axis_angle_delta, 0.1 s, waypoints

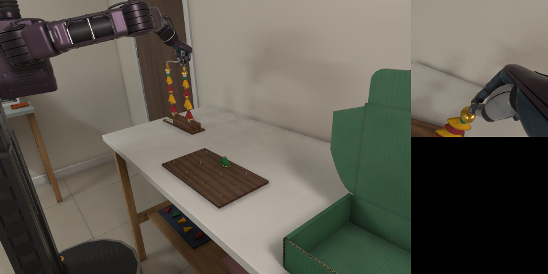R 617 23 295, 3 26 -97, 99 -11 0, 0, tips 12 34 104, 14 44 106, 6 38 52, -9 36 47, -19 35 42. Base. Camera 110 -1112 458, 42 83 -38, 87 -48 -9

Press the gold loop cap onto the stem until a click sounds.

position: 0.0 0.0 0.0; thumb: 0.2 1.3 -0.5; index: 0.2 -1.3 -0.5; middle: 0.0 -0.1 0.1; ring: 0.0 0.0 0.0; little: 0.1 0.0 0.0
base: 0.0 0.1 0.0
